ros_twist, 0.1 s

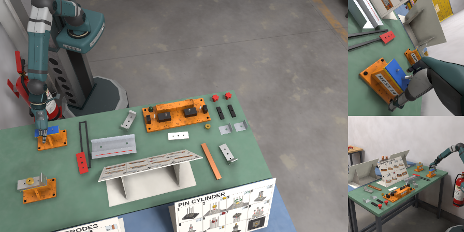R 176 -644 88, -24 -15 -96, 51 -86 0, 66, tips 16 -9 124, 15 101 125, 6 44 74. Base. Camera 864 -1050 1259, -8 50 -86, 96 27 7

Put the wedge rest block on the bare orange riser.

twist: {linear: {x: 0.000, y: 0.000, z: 0.000}, angular: {x: 0.00, y: 0.00, z: 0.00}}
gripper: {position: 0.071}
thumb: {thumb_x: 0.000, thumb_y: 0.000, thumb_z: 0.000}
index: {index_x: 0.000, index_y: 0.000, index_z: 0.000}
middle: {middle_x: 0.000, middle_y: 0.000, middle_z: 0.000}
cmd_vel: {linear: {x: 0.000, y: 0.000}, angular: {z: 0.00}}
